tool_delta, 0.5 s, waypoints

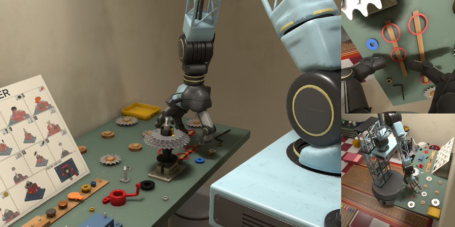R 62 571 1265, -2 100 2, -65 -3 76, 42, tips 0 -36 162, 30 122 159, 0 30 159, -30 120 161. Camera 618, 0 36 93, 100 0 0

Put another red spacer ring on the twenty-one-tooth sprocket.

R500499506499500500502t500500497i500503498m500502501r500504496
